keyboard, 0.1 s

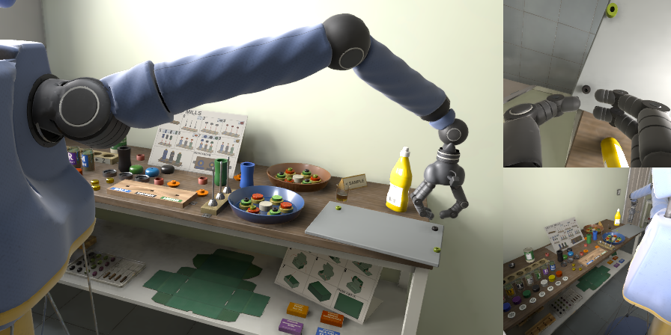R 581 524 1173, 0 100 0, -99 0 12, 20, tips 0 -22 159, 15 21 160, -15 21 160. Base. Camera 577, 1 32 95, 100 -5 0

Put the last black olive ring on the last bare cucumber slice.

> f9 x1
